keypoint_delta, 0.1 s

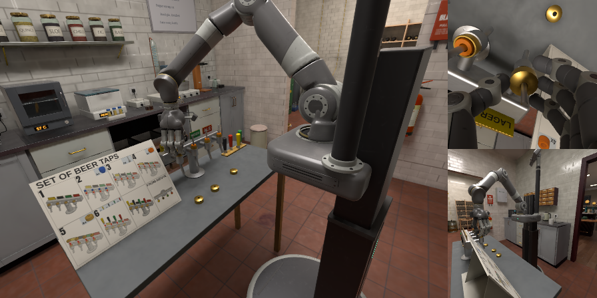R -223 372 847, 0 100 0, -19 0 -98, 35, tips 0 -29 176, 30 22 177, 0 30 178, -30 22 177. Base. Camera 1392, -3 42 91, 100 6 0

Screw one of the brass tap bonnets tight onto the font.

R502501499514500478486500522t500508498i500499500m500489498r500499500 B500500500
